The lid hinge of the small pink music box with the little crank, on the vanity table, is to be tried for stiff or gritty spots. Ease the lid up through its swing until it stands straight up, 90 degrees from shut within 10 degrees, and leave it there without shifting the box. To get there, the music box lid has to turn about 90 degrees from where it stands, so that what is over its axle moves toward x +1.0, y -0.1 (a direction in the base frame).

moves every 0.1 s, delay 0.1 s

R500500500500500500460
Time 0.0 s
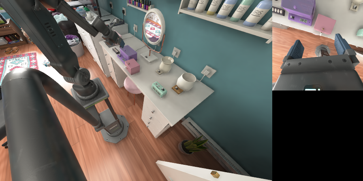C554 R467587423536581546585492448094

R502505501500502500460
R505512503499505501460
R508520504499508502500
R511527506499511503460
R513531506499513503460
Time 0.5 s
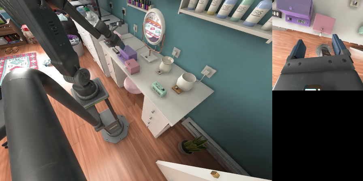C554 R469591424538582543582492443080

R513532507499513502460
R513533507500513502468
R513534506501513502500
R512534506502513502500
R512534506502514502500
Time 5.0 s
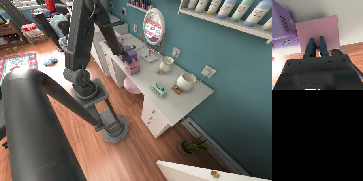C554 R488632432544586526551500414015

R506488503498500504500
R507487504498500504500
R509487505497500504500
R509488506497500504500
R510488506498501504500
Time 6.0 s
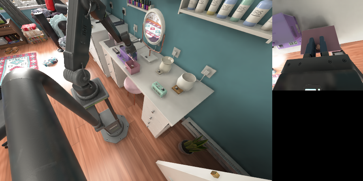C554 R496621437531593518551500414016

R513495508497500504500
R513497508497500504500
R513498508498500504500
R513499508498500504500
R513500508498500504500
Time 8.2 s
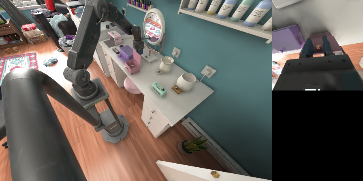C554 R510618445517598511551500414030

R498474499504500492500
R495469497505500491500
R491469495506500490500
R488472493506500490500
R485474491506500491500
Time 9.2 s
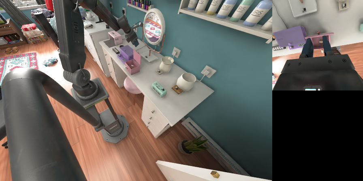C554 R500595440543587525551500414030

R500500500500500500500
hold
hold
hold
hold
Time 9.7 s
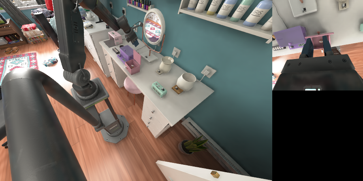C554 R500595440543587525551500414030

hold
hold
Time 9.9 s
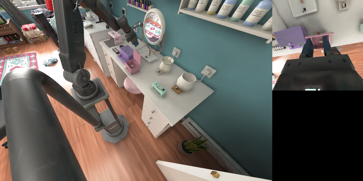C554 R500595440543587525551500414030

hold
hold
hold
hold
hold
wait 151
done
